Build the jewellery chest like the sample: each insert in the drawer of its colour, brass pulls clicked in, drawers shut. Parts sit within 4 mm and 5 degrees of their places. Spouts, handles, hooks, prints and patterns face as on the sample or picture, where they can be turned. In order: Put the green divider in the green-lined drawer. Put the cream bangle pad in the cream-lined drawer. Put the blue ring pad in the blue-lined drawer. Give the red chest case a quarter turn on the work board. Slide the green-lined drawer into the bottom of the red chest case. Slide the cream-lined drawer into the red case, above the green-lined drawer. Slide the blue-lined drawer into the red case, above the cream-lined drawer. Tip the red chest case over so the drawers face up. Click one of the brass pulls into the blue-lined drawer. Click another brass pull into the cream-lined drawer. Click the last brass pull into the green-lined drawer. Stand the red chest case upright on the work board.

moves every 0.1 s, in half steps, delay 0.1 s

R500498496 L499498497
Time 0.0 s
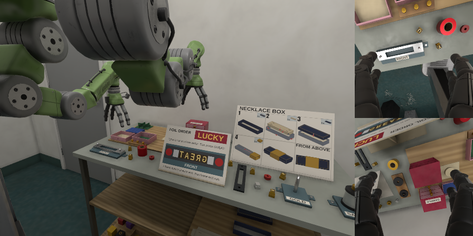C516 R521544460500600500421500561126t518426647i518574647m482574647r482426647e502497387 L423567462500600500579500439126t518574647i518426647m482426647r482574647e408531391

B499503497
B497510488
B495519477
L496500498 B492529465
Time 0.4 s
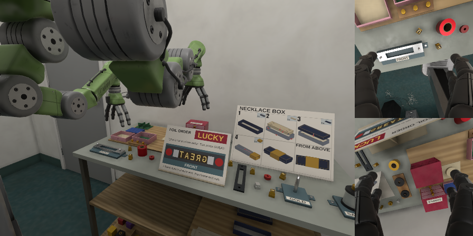C516 R523544458500600500424500565126t518426647i518574647m482574647r482426647e500497386 L425566464500600500576501435126t518574647i518426647m482426647r482574647e406531393

B490538455
B489545446
B488551439
B487556434
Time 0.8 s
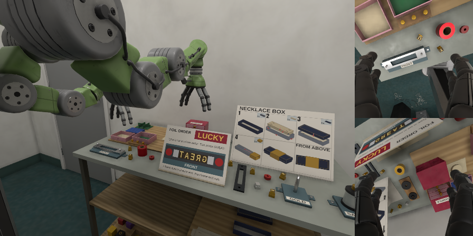C516 R523543451500600500434500575126t518426647i518574647m482574647r482426647e490497383 L427567471500600500566500425126t518574647i518426647m482426647r482574647e399531404

B486558431
B486559430
B487558430
B487556433
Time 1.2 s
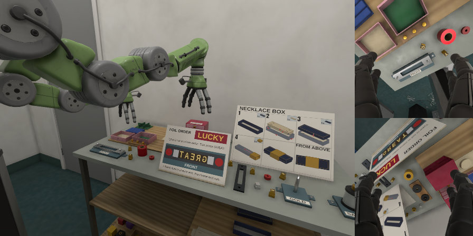C516 R523544440500600500453500588126t518426647i518574647m482574647r482426647e477497381 L434567482500600500547500412126t518574647i518426647m482426647r482574647e392531421

B488551439
B489546445
B491539454
B492530464
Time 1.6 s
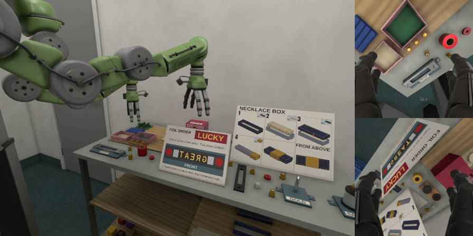C516 R522544434500600500466500594126t518426647i518574647m482574647r482426647e467497382 L440567488500600500534500406126t518574647i518426647m482426647r482574647e390531436

B494520475
B497511486
hold
hold
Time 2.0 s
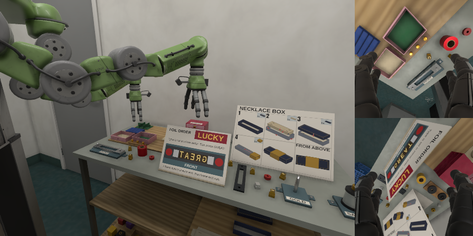C516 R522544431500600500471500596126t518426647i518574647m482574647r482426647e464497382 L443567489500600500529500404126t518574647i518426647m482426647r482574647e389531440

hold
hold
hold
R496498500 L505498509
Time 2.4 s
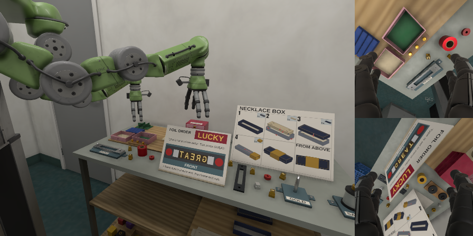C516 R522544431500600500471500596126t518426647i518574647m482574647r482426647e464497383 L443567489500600500529500404126t518574647i518426647m482426647r482574647e389531440

L515498516
L532498531
L543500545500496500500
L540500565500488500500
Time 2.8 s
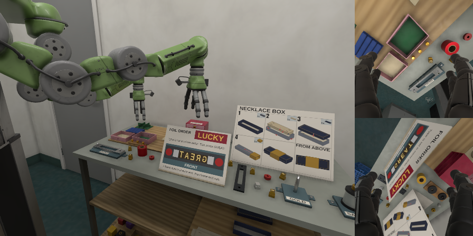C516 R522544431500600500471500596126t518426647i518574647m482574647r482426647e464497383 L449567496500600499530500405126t518574647i518426647m482426647r482574647e396530446

L527500584503482499500
L503500597503472499500
Re502500501 L483502602501464498500t500497500i500503500m500503500r500497500e520480560
L470502605504460497500t500492500i500509500m500509500r500491500
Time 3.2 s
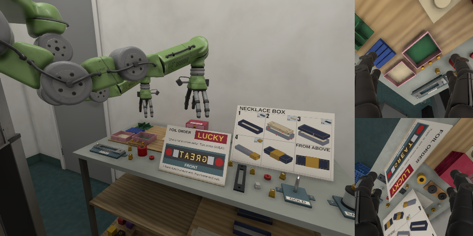C516 R522544431500600500471500596126t518426647i518574647m482574647r482426647e464497383 L451568516499600499548499412126t518573647i518427647m482427647r482573647e403526459

L467502606504458497500t500488500i500512500m500512500r500488500
L466504605503456499500t500489500i500511500m500511500r500489500
L467502608503456499500t500492500i500511500m500511500r500489500
L467502608504456500500t500494500i500511500m500511500r500489500e506480576
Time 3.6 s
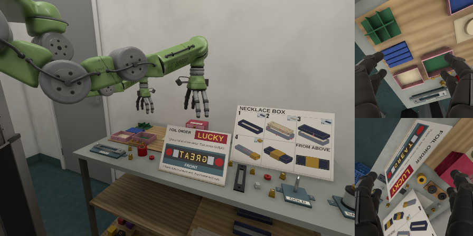C516 R522544431500600500471500596126t518426647i518574647m482574647r482426647e464497382 L444569542500600499575499434100t518559647i518443647m482443647r482557647e405521475

L466502605504458500500t500495500i500511500m500511500r500489500
L467502593503462499500t500494500i500511500m500511500r500489500
L472498578503468499500t500493500i500511500m500511500r500489500
L480500552503476499500t500492500i500511500m500511500r500489500
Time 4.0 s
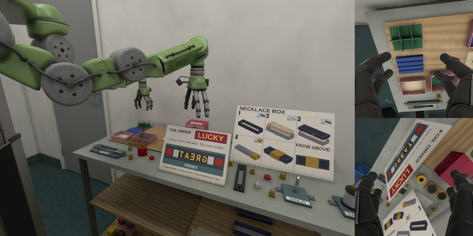C516 R522544432500600500471500596126t518426647i518574647m482574647r482426647e464498382 L438570561500600499590499456079t518551647i518456647m482456647r482544647e406514490

L488498530504486500500t500492500i500504500m500504500r500496500
L494498513t500491500i500505500m500505500r500495500
L497496501503498499500t500491500
Lt500500499i500505499m500505499r500495499
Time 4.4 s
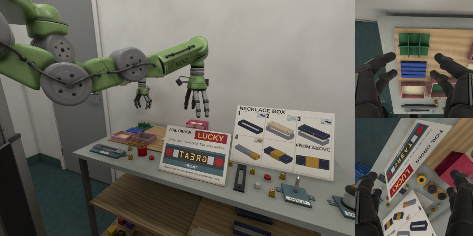C516 R522544431500600500471500596126t518426647i518574647m482574647r482426647e464498382 L437570564500600500592500460062t518540647i518462647m482462647r482538647e406513493

Lt500488498i500523495m500523495r500477495
Lt500499500i500502500m500502500r500498500
Lt500486498i500514497m500514497r500486497
L498498495t500502501i500489502m500489502r500511502
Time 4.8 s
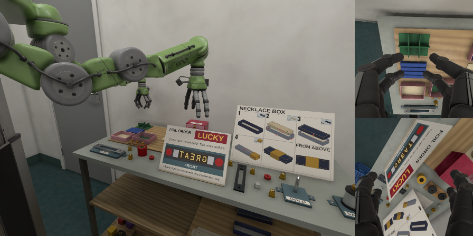C516 R522544431500600500471500596126t518426647i518574647m482574647r482426647e464497383 L437570564500600500592500460047t518535646i518472645m482472645r482528645e406513493

L499496493
hold
hold
L497498496
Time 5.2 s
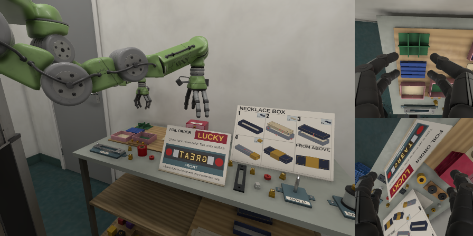C516 R522544431500600500471500596126t518426647i518574647m482574647r482426647e464497382 L437570563500600500592500460057t518537647i518464647m482464647r482536647e405513492

hold
L497502496
L499510497
L499522497
L499536497
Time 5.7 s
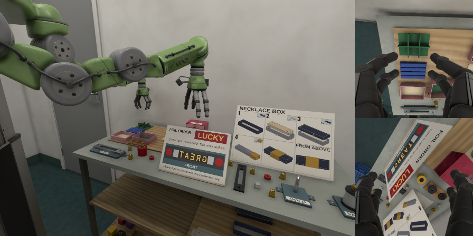C516 R522544431500600500471500596126t518426647i518574647m482574647r482426647e464497382 L437573564500600500592500460057t518537647i518463647m482463647r482537647e405514492

L497550496
L496554498
L498554499
L499552497
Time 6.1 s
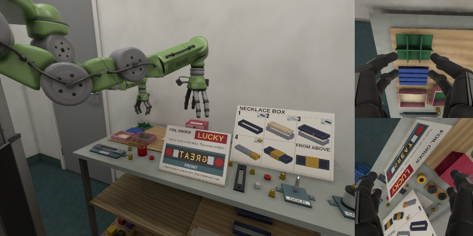C516 R522544431500600500471500596126t518426647i518574647m482574647r482426647e464497382 L437586564500600500592500460057t518537647i518463647m482463647r482537647e406519493

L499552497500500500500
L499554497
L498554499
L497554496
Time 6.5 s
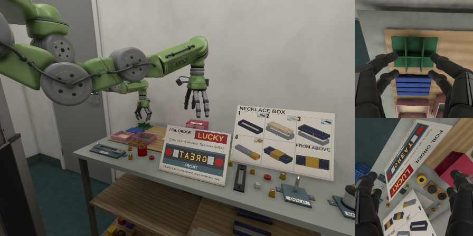C516 R522544431500600500471500596126t518426647i518574647m482574647r482426647e464498382 L437597564500600499592500460057t518537647i518463647m482463647r482537647e406522494

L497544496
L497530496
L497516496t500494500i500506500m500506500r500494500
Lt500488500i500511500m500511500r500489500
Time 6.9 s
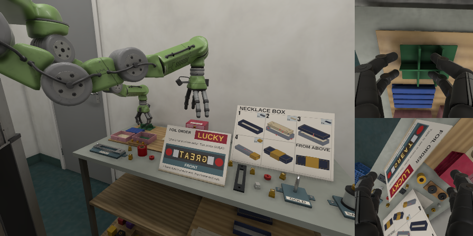C516 R522544431500600500471500596126t518426647i518574647m482574647r482426647e464497382 L437604564500600499592500460052t518534647i518466647m482466647r482534647e407523495

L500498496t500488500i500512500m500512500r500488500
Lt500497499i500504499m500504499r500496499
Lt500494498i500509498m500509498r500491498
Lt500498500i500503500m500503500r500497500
